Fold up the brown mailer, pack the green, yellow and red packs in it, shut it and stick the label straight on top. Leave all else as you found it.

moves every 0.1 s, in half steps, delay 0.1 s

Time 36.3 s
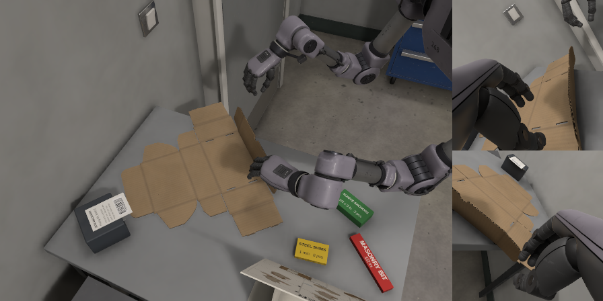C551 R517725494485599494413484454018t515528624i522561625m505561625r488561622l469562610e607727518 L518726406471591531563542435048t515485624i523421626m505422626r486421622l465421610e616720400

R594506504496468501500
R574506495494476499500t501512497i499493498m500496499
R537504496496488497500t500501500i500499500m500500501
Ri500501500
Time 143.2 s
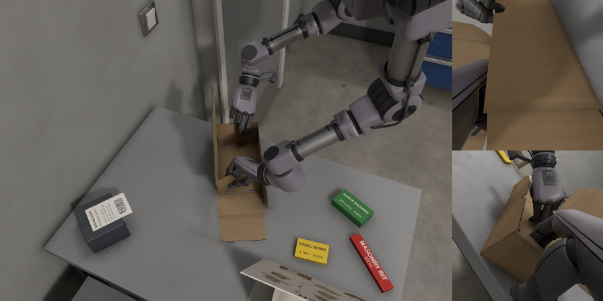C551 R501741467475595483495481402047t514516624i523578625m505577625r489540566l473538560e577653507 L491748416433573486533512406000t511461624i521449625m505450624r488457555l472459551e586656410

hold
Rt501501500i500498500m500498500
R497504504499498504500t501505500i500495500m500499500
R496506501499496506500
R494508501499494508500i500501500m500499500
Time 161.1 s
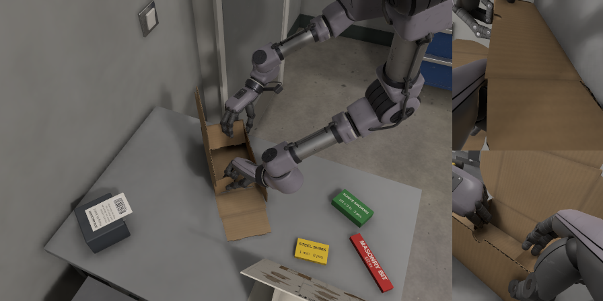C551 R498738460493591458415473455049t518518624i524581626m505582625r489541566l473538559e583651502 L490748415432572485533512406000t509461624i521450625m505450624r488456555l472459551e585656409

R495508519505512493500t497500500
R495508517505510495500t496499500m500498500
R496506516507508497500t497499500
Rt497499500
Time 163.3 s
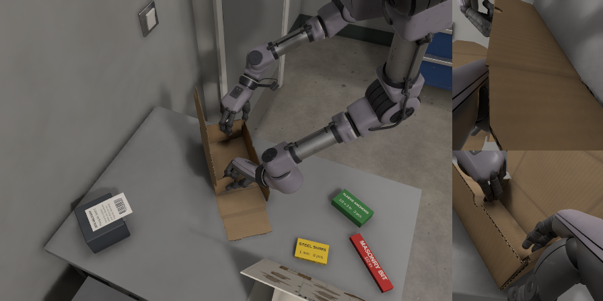C551 R495741468489597480433478429059t515510625i524583626m505585625r489541566l473538559e580652503 L490748415432572485533512406000t509461624i521450625m505450624r488456555l472459551e585656409

hold
R501500508m500498500
R501500506500500500500
Rm500498500
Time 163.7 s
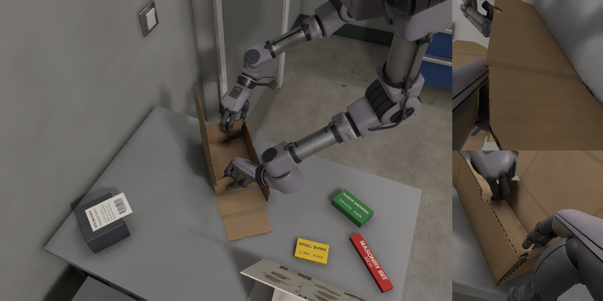C551 R495741469488598482440478423059t515510625i524583626m505585625r489541566l473538559e579653504 L490748415432572485533512406000t509461624i521450625m505450624r488456555l472459551e585656409

Rm500498500
R503500507m500498500
R506494501493500495500
R511488496483500489500m500497500
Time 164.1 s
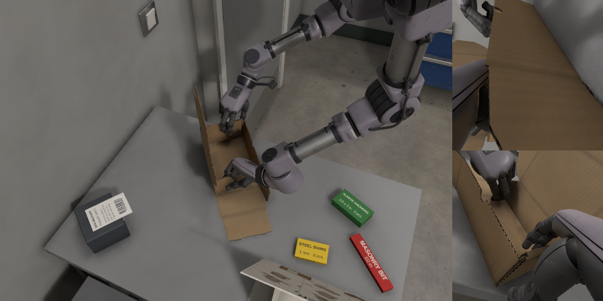C551 R495741468488597481440478423059t515510625i524583626m505584625r489541566l473538559e579653505 L490748415432572485533512406000t509461624i521450625m505450624r488456555l472459551e585656409

R513486496481506491500
R517490496483514493500
R519496497485518494500
R517496495485520494500m500500499
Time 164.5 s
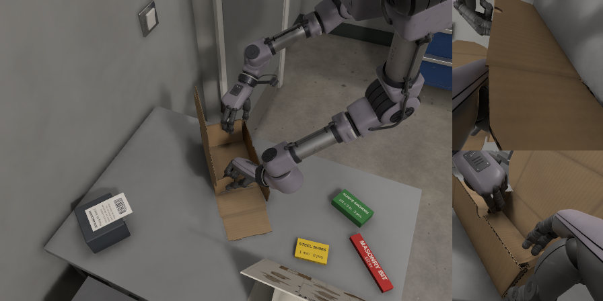C551 R497739466492595470434472430058t515510625i524583626m505582625r489541566l473538559e579652508 L490748415432572485533512406000t509461624i521450625m505450624r488456555l472459551e585656409

R515496494487524494500m500501500
R511498492489528492500
R499500494493522495500
R488500496m500501500
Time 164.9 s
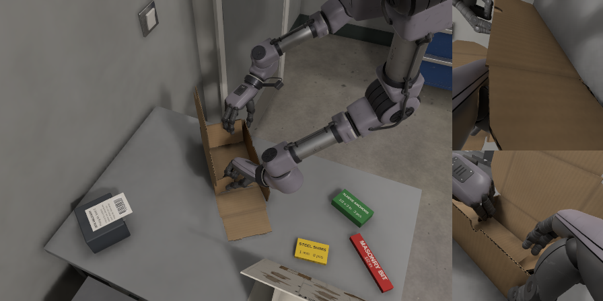C551 R498738464491592463422470446058t515510625i524583626m505583625r489541566l473538559e583651506 L490748415432572485533512406000t509461624i521450625m505450624r488456555l472459551e585656409

R482500499500506500500
R484500502
R491500503t499502500
hold
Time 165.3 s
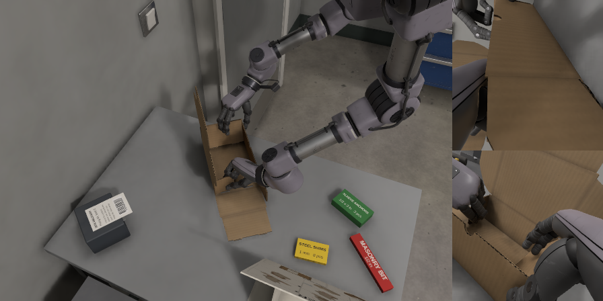C551 R495738463489592462419470449061t516508625i524583626m505584625r489541566l473538559e582651504 L490748415432572485533512406000t509461624i521450625m505450624r488456555l472459551e585656409

R502500502500502500500t498504500
hold
Rt497505500
hold
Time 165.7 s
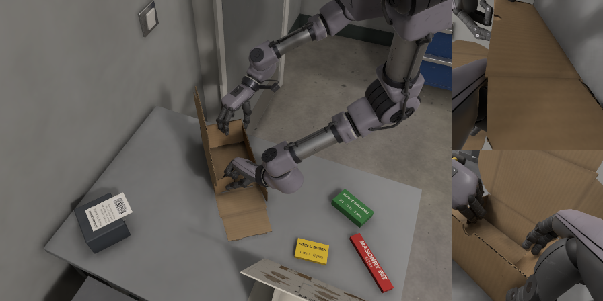C551 R495738463489592462419470450061t516508625i524583626m505584625r489541566l473538559e582651504 L490748415432572485533512406000t509461624i521450625m505450624r488456555l472459551e585656409

R501500504t497506500
R499500508502506502500t498506499
R498502512504514503500t498506499
R500502510506514501500t498506499
R498502510508508499500
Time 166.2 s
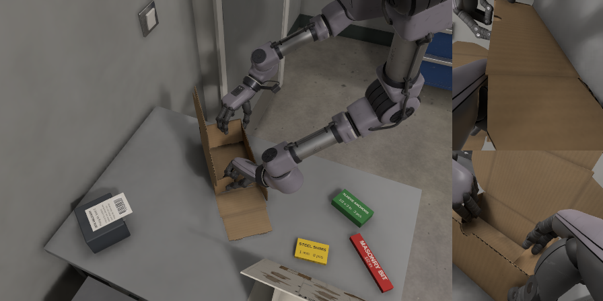C551 R494738464486592464416470455059t515510624i524583626m505584625r489541566l473538559e583651503 L490748415432572485533512406000t509461624i521450625m505450624r488456555l472459551e585656409

R498504510509504497500
R499506508509504495500m500498500
R499508506511502494500
R499508506511502494500m500497500
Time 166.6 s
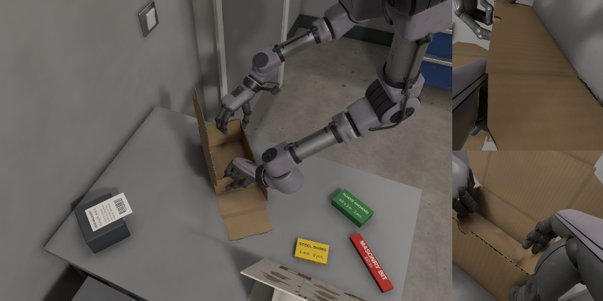C551 R494738464488594470414474456058t515511624i524583626m505585625r489541566l473538559e584651499 L490748415432572485533512406000t509461624i521450625m505450624r488456555l472459551e585656409

Rt498503501m500497500
Rm500497500
Rm500497500
Rm500497500
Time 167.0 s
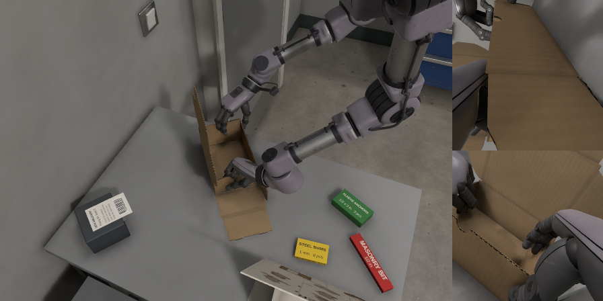C551 R494739464489596473413478456058t515511625i524583626m505584625r489541566l473538559e584651496 L490748415432572485533512406000t509461624i521450625m505450624r488456555l472459551e585656409

R501506506502498498500t499503500
R500506510502488500500
R498506516500476500500m500496501
R497504520500470498500
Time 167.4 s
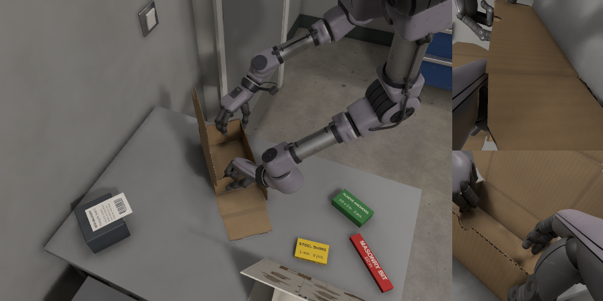C551 R494739465491596473416478451058t516510625i524583626m505584625r489541566l473538559e583651497 L490748415432572485533512406000t509461624i521450625m505450624r488457555l472459551e585656409

R499504518498470498500m500497500
R499504518498470498500t497503499
R499502518498470498500
R497502518500468498500t497503499
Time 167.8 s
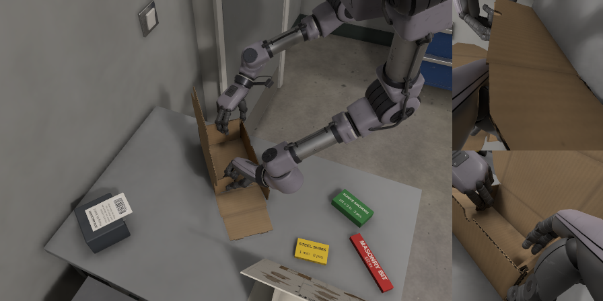C551 R493740467498596470428478434058t515511625i524583626m505584626r489541566l473538559e577653505 L490748415432572485533512406000t509461624i521450625m505450624r488457555l472459551e585656409

R498504516500472498500t499501500m500496500
R500502512498482498500t501498500m500496499
R503502509t502497500
R505502507500498498500m500496499
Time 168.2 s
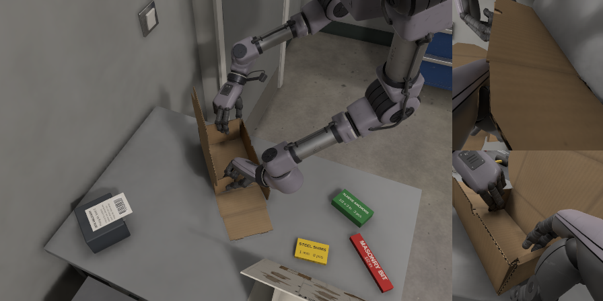C551 R492740468503595469439478424056t514512624i524583626m505584626r489541566l473538559e571655510 L490748415432572485533512406000t509461624i521450625m505450624r488456555l472459551e585656409

hold
hold
R514500502501510504500
R522498499499520508500
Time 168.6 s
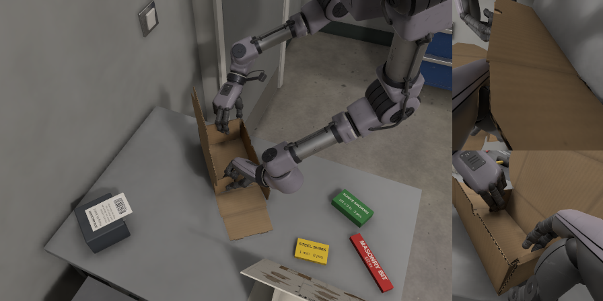C551 R492740468503595470439478424058t515510624i524583626m505583625r489541566l473538559e570655511 L490748415432572485533512406000t509461624i521450625m505450624r488456555l472459551e585656409

R527498498497522506500
R520498499497522504500
R514498498498522502500
R515498496498522500500m500498500
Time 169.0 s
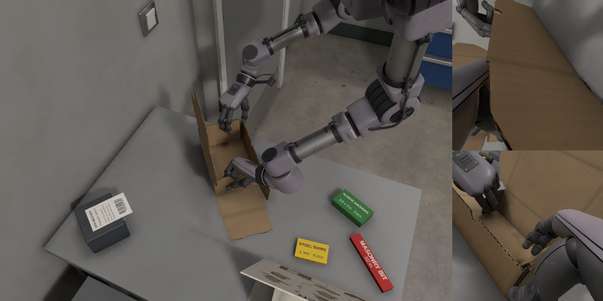C551 R495739467494595468429474435057t515510624i524583626m505582625r489541566l473538559e578653508 L490748415432572485533512406000t509461624i521450625m505450624r488456555l472459551e585656409

R509500495496524499500m500499500
R505500495494524501500
R494500497496518501500m500501500
R486500498500510500500
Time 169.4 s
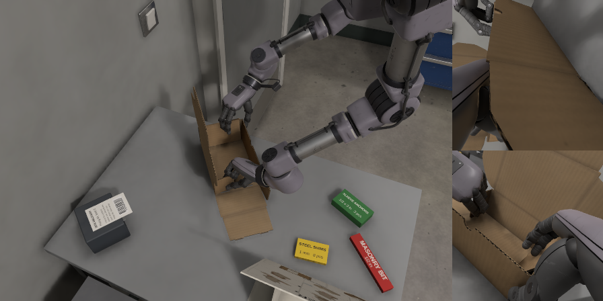C551 R496738465489593466419472448057t515510624i524583626m505581625r489541566l473538559e583651504 L490748415432572485533512406000t509461624i521450625m505450624r488456555l472459551e585656409

R484502500
R488502502m500502501
Rt500502501
Rt499503501
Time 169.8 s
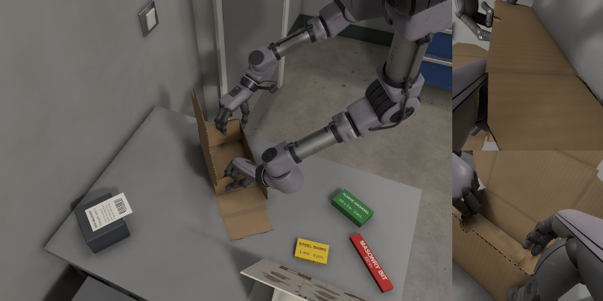C551 R493739464488594467418472450060t516508624i524583626m505582625r489541566l473538559e582652502 L490748415432572485533512406000t509461624i521450625m505450624r488456555l472459551e585656409

R499502508502504502500m500502500
R496502514504508503500t498505500
R495504517504508503500t499504500i500499500m500498500
R495506519504504503500t499509500i500496500m500493499r500500498l500500498
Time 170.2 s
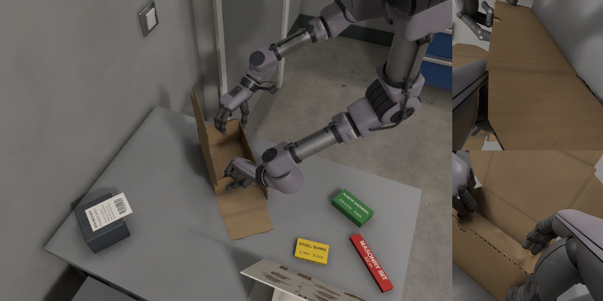C551 R492739465486594468416472453060t515509625i524583626m505585626r489541566l473538559e582652502 L490748415432572485533512406000t509461624i521450625m505450624r488457555l472459551e585656409

R500504516504502503500t500515499i499493499m500489498r500500497
Rt500513499m500490498l500500497
Rt499510499m500491499r500500497
Rt499506499i500501500m500492499r500500497l500500498
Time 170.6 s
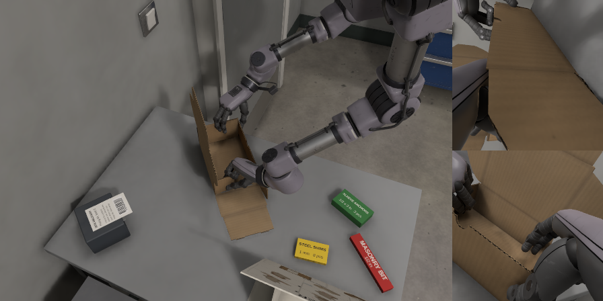C551 R492739466485594469416472453054t517511625i523576625m505584626r489541562l473538557e582652502 L490748415432572485533512406000t509461624i521450625m505450624r488457555l472459551e585656409

R498502514502500500500t499505500i500502501m500493499l500500498
R497502518502492500500t498503500i500504501m500495499r500500501l500500499
R494502523504484499500t498500500i501506500m500498499r500500504l500500502
R494502525504476499500t497498500i501506500m500501500r500499505l500500504
R496502524504474501500t498497500l500500504
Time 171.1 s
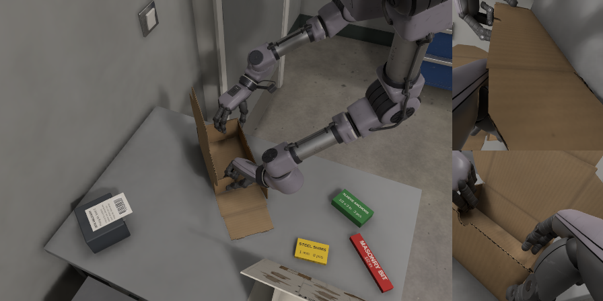C551 R491739467487594470420472447057t517511625i523580626m505585626r489541562l473538555e580652504 L490748415432572485533512406000t509461624i521450625m505450624r488457555l472459551e585656409

R499502520504474501500t498498500i500503500m500499500r500500502
R499502520506474501500
R497502518508472501500m500497499
R495502517507470505500m500496499
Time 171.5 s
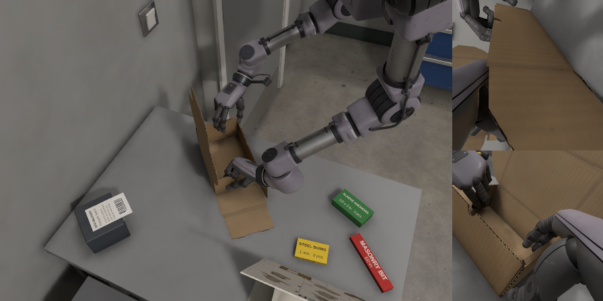C551 R491739470493595471431474432064t515508625i524585625m505588626r489540566l473538559e575654510 L490748415432572485533512406000t509461624i521450625m505450624r488457555l472459551e585656409

R494502515507470507500
R496504516505474507500m500495500
R498502512504484503500
Rm500494500
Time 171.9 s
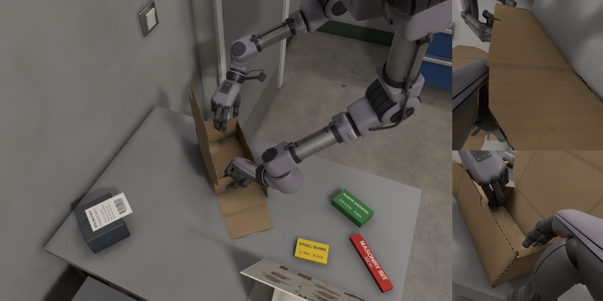C551 R489740471494596473449474418064t515508625i524585625m505588625r489540566l473538559e569655513 L490748415432572485533512406000t509461624i521450625m505450624r488457555l472459551e585656409

hold
Rm500494499
Ri500498500m500498500
Rt500504500i500495500m500499500
Rm500499500
R503504509i500495500m500499500
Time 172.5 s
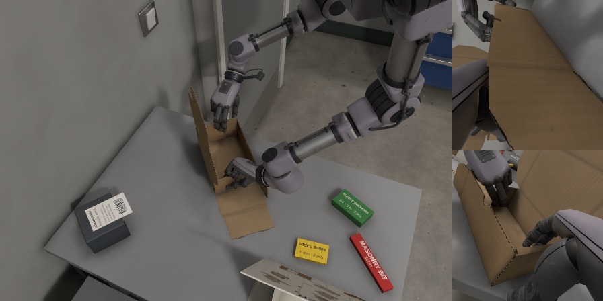C551 R489740471495596474451475417062t515508625i524584625m505588625r489540566l473538559e568655514 L490748415432572485533512406000t509461624i521450625m505450624r488457555l472459551e585656409

R503504509502502500500t500503500i500495500m500499500
Rt500504500i500495500m500499500
R501502508i500495500m500499500
R501502508t500504500i500495500m500499500
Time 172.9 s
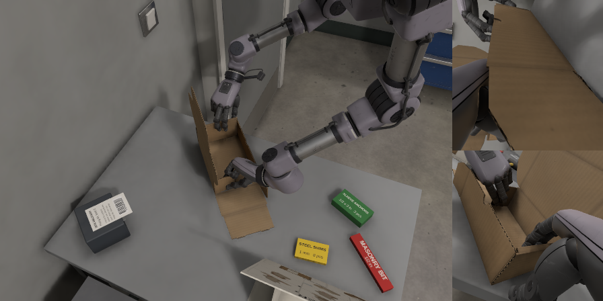C551 R489740472494596474451475417056t515513625i523577625m505589625r489540566l473538559e569655514 L490748415432572485533512406000t509461624i521450625m505450624r488457555l472459551e585656409

Rt500504500i500495500m500499500
R501502508500502500500t500504500i500495500m500499500
Rt500504500i500499500m500499500
Rt500504500
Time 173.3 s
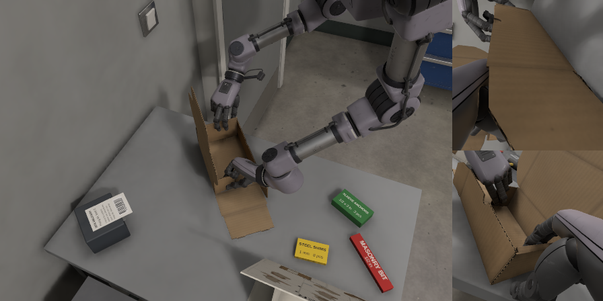C551 R489740472494596474450474417049t515517625i523573625m505590625r489540566l473538559e569655514 L490748415432572485533512406000t509461624i521450625m505450624r488457555l472459551e585656409

Rt500504500i500501500
R500502510t500504500m500499500
Rt500504500m500499500
R501502508t500504500m500499500
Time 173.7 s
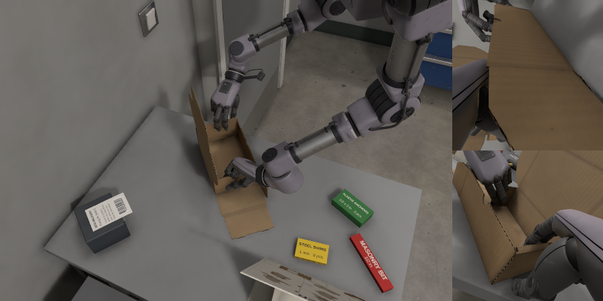C551 R489740472494596474450474417045t515522625i523573626m505591625r489540566l473538559e568655514 L490748415432572485533512406000t509461624i521450625m505450624r488457555l472459551e585656409

R501502508t500504500m500499500
Rt500504500
R501502508502504498500t500504500m500499500
Rt500504500m500499500
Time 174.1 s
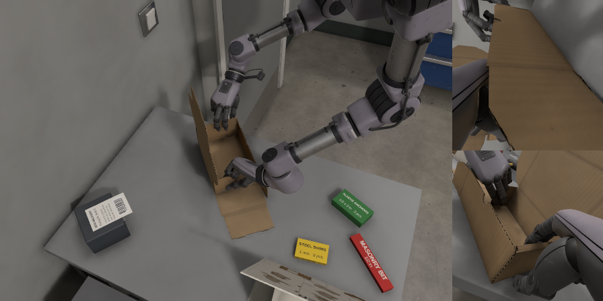C551 R489740472494596474450474417041t515527625i523574626m505592625r489540566l473538559e568655514 L490748415432572485533512406000t509461624i521450625m505450624r488457555l472459551e585656409

R501502508t500504500m500499500
Rt500504500
Rm500500501
Rt500504500m500500501
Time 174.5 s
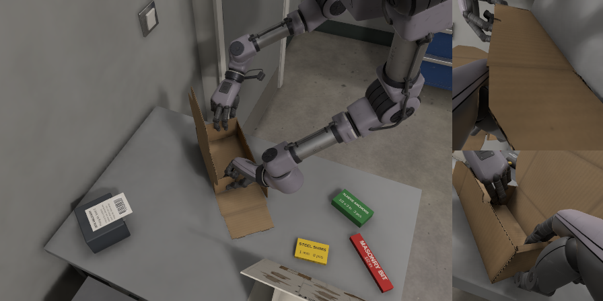C551 R489740472494596474449475418037t515531625i523574626m505592625r489540566l473538559e569655514 L490748415432572485533512406000t509461624i521450625m505450624r488457555l472459551e585656409

Rt500504500
Rt500504500m500500499
Rt500504500m500501500
Rt500504500
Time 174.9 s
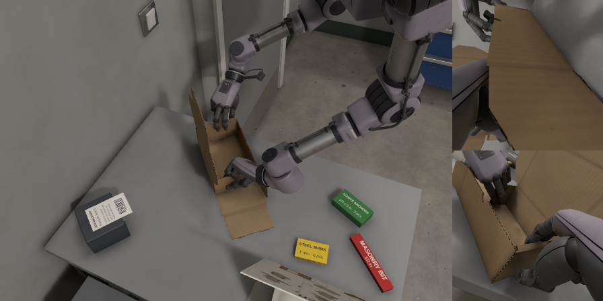C551 R489740472494596474449475418033t515536625i523574626m505594626r489540566l473538559e569655514 L490748415432572485533512406000t509461624i521450625m505450624r488457555l472459551e585656409

Rt500504500
Rt500504500
hold
Rt500506498i500496500m500497500r500500499l500500499
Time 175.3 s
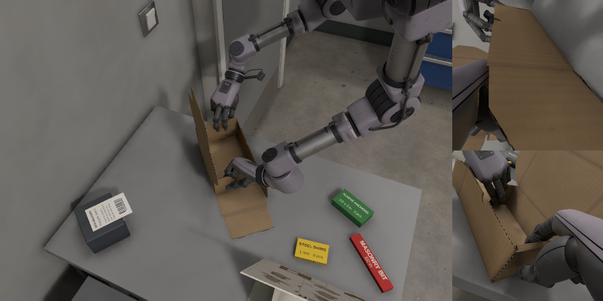C551 R489740472494596474449475418030t515540625i523575626m505595626r489540566l473538559e569655514 L490748415432572485533512406000t509461624i521450625m505450624r488457555l472459551e585656409

Rt501511496i499493499m500494500r500500497l500500497
Rt502516493i499490498m500491499
Rr500500497
R503502509500500500500i499491498m500492499r500500497l500500498
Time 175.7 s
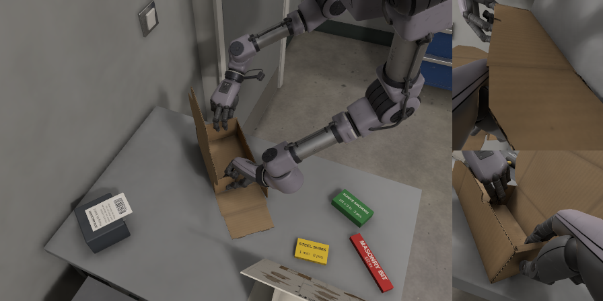C551 R489740472494596474449475418018t516549622i523572625m505593626r489540564l473538557e569655514 L490748415432572485533512406000t509461624i521450625m505450624r488457555l472459551e585656409

R503502509502498502500i499491498l500500498
R501502506503492505500t502508497r500500497l500500498
R499502506505486507500t502507497r500501497l500500498
R499502506505484507500l500501498
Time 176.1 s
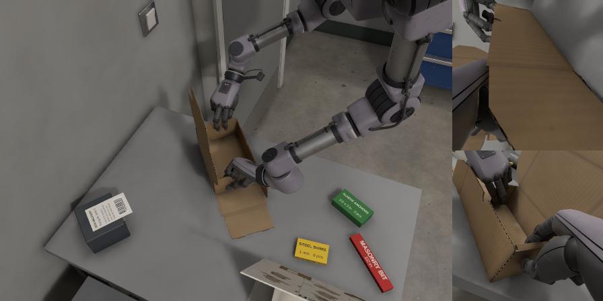C551 R488741472493597475452475416015t515551621i523571625m505591625r489540560l473538555e568655514 L490748415432572485533512406000t509461624i521450625m505450624r488457555l472459551e585656409

R497504504505484509500t502508497i499491498r500501497l500501498
R495504503505484509500i499490498r500501498l500501498
R495504503507484507500l500501498
R495504503507482507500t501509496r500501499
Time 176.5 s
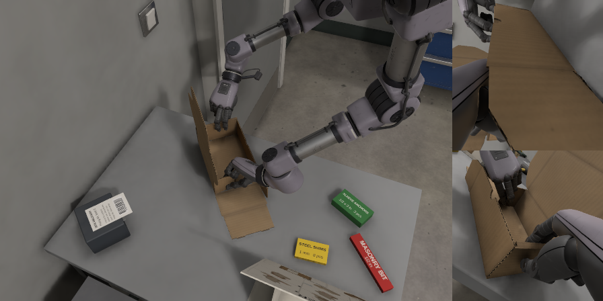C551 R488741472490597476464475410012t516551621i523570625m505587625r488542557l473539552e566656514 L490748415432572485533512406000t509461624i521450625m505450624r488457555l472459551e585656409

R494504501505482509500m500499500r500501499l500501499
R492506501505480509500t501508497m500498500
R494504501503484509500
R498504502501490504500
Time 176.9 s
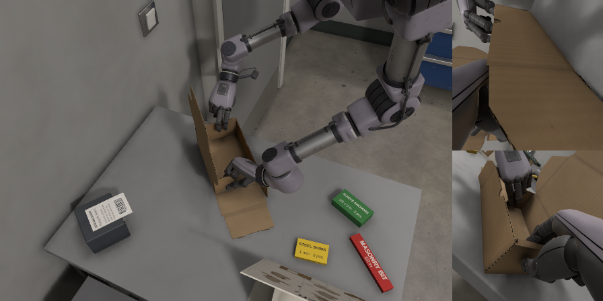C551 R486741472488597478477476406011t515552621i523570625m505585625r488543556l472540551e563657513 L490748415432572485533512406000t509461624i521450625m505450624r488457555l472459551e585656409

hold
R500504502502500500500
hold
hold
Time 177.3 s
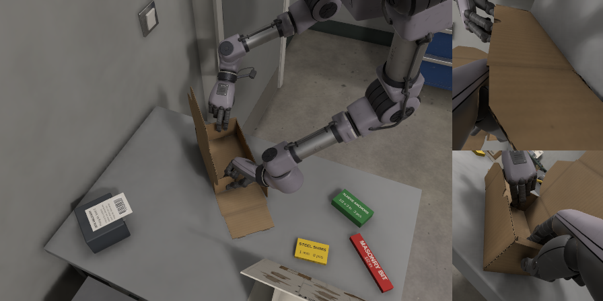C551 R486741472487597478482476405010t515552622i523570625m505584625r488543556l472540551e562657513 L490748415432572485533512406000t509461624i521450625m505450624r488457555l472459551e585656409

R496506499501492508500
R494508499502482514500
R492510499503478519500
R492510497503478519500
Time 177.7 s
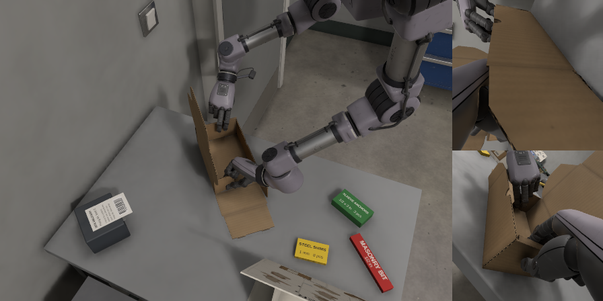C551 R485741472483596478489476404010t515552622i523569625m505584625r488543556l472540551e561657513 L490748415432572485533512406000t509461624i521450625m505450624r488457555l472459551e585656409

R492510497501476518500
R490510497499476520500
R490510497499476520500
R490510497497476520500
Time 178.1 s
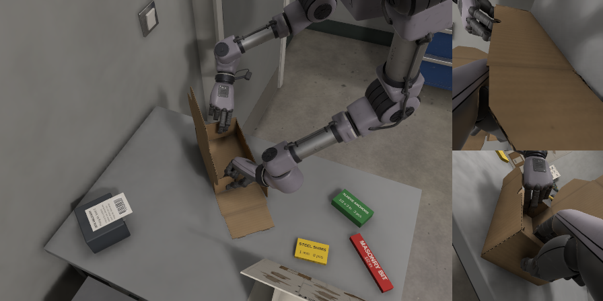C551 R484742471474593475509476403010t515552622i523569625m505584625r488543556l472540551e558658513 L490748415432572485533512406000t509461624i521450625m505450624r488457555l472459551e585656409

R489510494497478520500
R489510494495480517500
R491510493496484516500
R493510491496488514500
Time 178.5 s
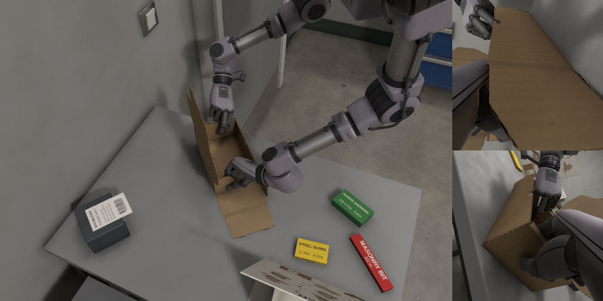C551 R481743471467589468527476407010t516551622i523570625m505584625r488543556l472540551e553658514 L490748416432572485533512406000t509462624i521450625m505450624r488457555l472459551e585656409

R495510491497492510500
hold
R497508493500500502500t501510496m500499500
hold
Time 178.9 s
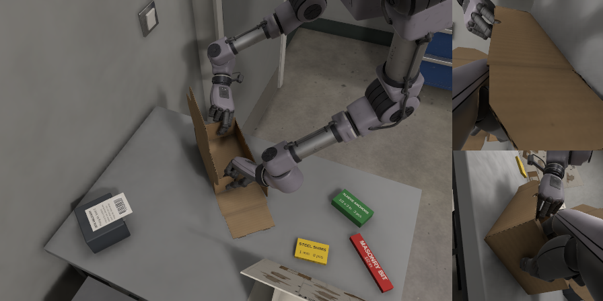C551 R481744471464586464535476409011t516551622i523570625m505584625r488543556l472540551e551658514 L490748416432572485533512406000t509462624i521450625m505450624r488457555l472459551e585656409

hold
R497510493t502519490i499486497m500494499r500500501
R499514494t504529483i498480495m500489498
R499518496t504529482i498480494m500489498
R499522496m500494499
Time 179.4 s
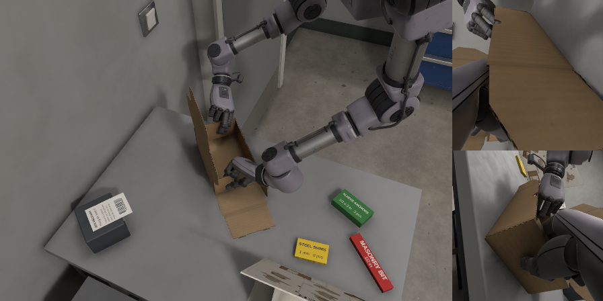C551 R481744471464586464534476409005t516553621i523570625m505575623r488543556l472540551e551658514 L490748416432572485533512406000t509462624i521450625m505450624r488457555l472459551e585656409

R501524496i498479494r500500499
R501528496
hold
hold
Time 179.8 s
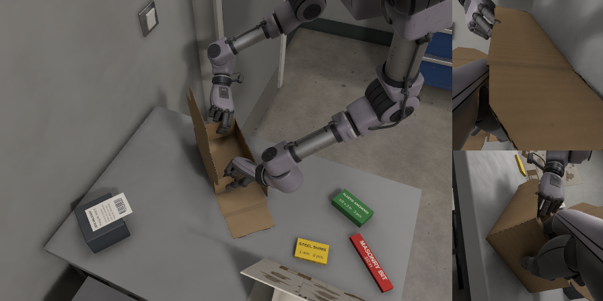C551 R481744471464586464533476409004t515554621i523571625m505574623r488543555l472540551e551658515 L490748416432572485533512406000t509462624i521450625m505450624r488457555l472459551e585656409

hold
R500520498502496502500 L516522504
R502514498504496503500 L516516504
R502508500
R502502500504498503500
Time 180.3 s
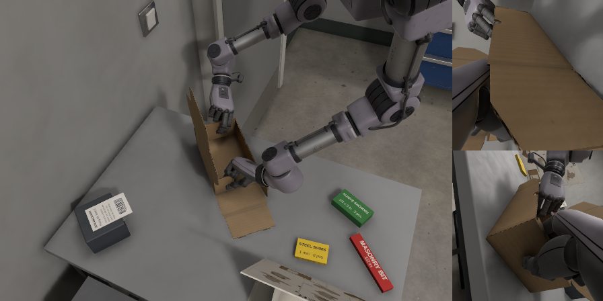C551 R481744471464587466533477408004t515554621i523571625m505574623r488543555l472540551e551659514 L490748415433572485533512406000t509461624i521450625m505450624r488457555l472459551e585656409

R504502501510498503500
R504500499513498506500
R505500497517496509500
R505500497517498509500i498474493m500494499
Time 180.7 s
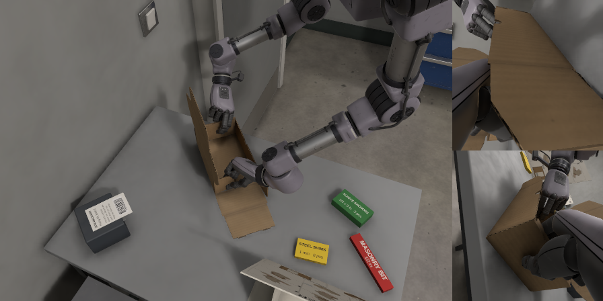C551 R481744471463588471533484407004t515555621i523572625m505575624r488543555l472540551e554659513 L490748415433572485533512406000t509461624i521450625m505450624r488457555l472459551e585656409

R505500497519498507500t505528484
R505500497517498507500
R504502499504500503500
R502504502490500497500t505530482i498473492m500495498
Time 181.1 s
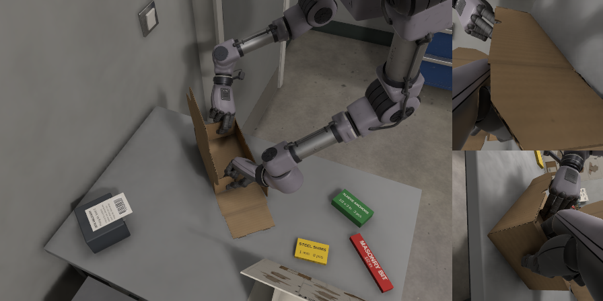C551 R481743471459589481535496406003t516555622i523573626m505574624r488542554l472540551e558659508 L490748415433572485533512406000t509461624i521450625m505450624r488456555l472459551e585656409

R502506502483500493500
R502506502481498493500
R502504502479498493500
R502504502481500493500
